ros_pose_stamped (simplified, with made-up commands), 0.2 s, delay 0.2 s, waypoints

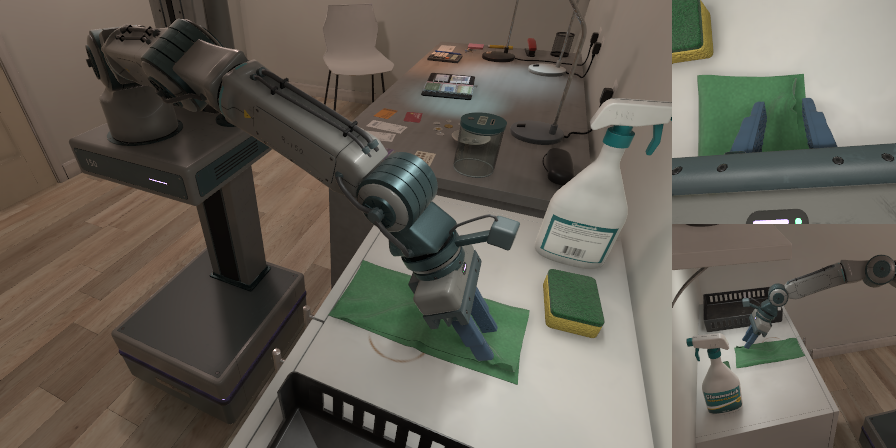R 296 804 838, -1 58 -82, 100 3 1, 36. Camera 666 776 1255, -73 -35 -59, -43 91 -1
pose: {position: {x: 0.2962, y: 0.8041, z: 0.8378}, orientation: {x: -0.662, y: -0.685, z: -0.214, w: 0.215}}
gripper: {position: 0.0356}

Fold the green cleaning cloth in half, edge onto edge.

pose: {position: {x: 0.3031, y: 0.7592, z: 0.8834}, orientation: {x: -0.681, y: -0.700, z: -0.153, w: 0.154}}
